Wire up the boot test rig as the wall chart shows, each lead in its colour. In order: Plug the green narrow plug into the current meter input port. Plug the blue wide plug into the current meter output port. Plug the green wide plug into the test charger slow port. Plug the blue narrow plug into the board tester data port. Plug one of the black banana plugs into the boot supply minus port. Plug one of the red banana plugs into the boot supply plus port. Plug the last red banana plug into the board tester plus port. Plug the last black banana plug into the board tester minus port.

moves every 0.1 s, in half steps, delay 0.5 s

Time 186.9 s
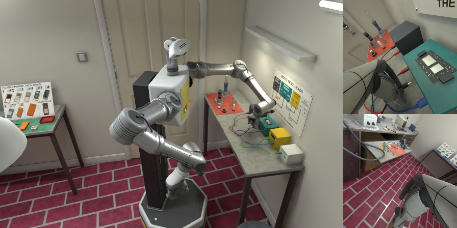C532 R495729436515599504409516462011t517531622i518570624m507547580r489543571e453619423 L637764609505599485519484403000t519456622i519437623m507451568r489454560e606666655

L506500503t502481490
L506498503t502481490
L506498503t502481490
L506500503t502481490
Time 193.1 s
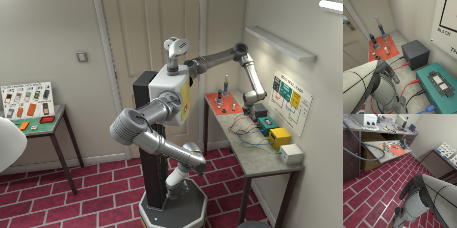C532 R495729436515599504409516462011t517531622i518570624m507547580r489543571e453618423 L629741613534592482513477404024t515478622i517421624m507453580r489457571e606635656

L465476527500498479500t500500501
L475496500497500490500e524490454
L476512486495504496500e563444340
L489496509502500492500e565402266
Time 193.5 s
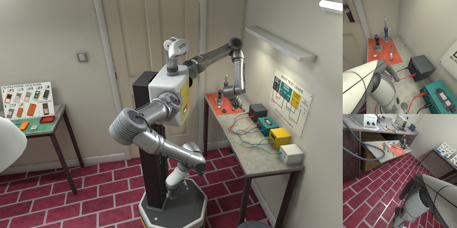C532 R495729436516599504409516462011t517531622i518570624m507547580r489543571e453619423 L614730624561577479505470405039t513487627i516411630m507453580r489457571e599629666

L504478523508494493500e528414314
L504480519e501456417
L499494510
hold
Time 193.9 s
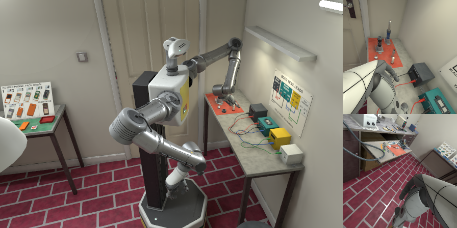C532 R495729436516599504409516462011t517531622i518570624m507547580r489543571e453619423 L606726628570567477500467406039t513487628i516411630m507453580r489457571e599629667

hold
hold
hold
hold
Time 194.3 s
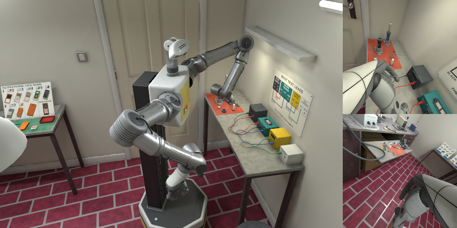C532 R495730435515599504409516462011t517531622i518570624m507547580r489543571e453619423 L606724630573565479500469405039t513487628i516411630m507453580r489457571e606615634

hold
hold
hold
hold
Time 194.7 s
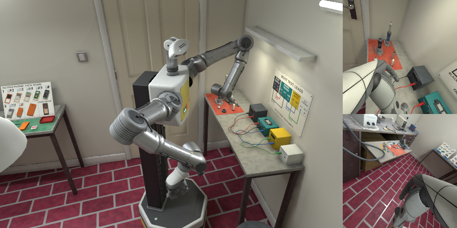C532 R495729436515599504409516462011t517531622i518570624m507547580r489543571e453619423 L606724630573566479501470405039t513487628i516411630m507453580r489457571e606614633

hold
hold
hold
hold
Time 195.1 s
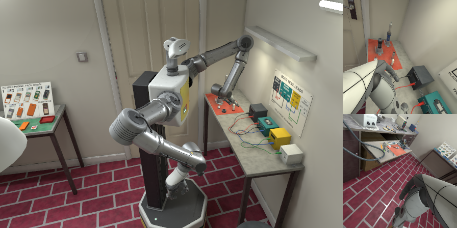C532 R495729436516599504409516462011t517531622i518570624m507547580r489543571e453619423 L606724630573566480501470405039t513487628i516411630m507453580r489457571e606614633

hold
hold
hold
hold
hold
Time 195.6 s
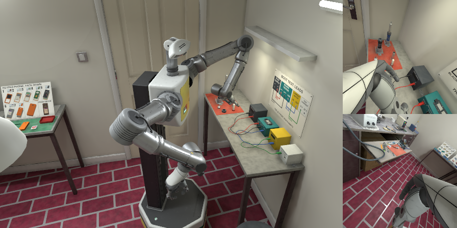C532 R495729436515599504409516462011t517531622i518570624m507547580r489543571e453619423 L606724630573566480501470405039t513487628i516411630m507453580r489457571e606614633

done
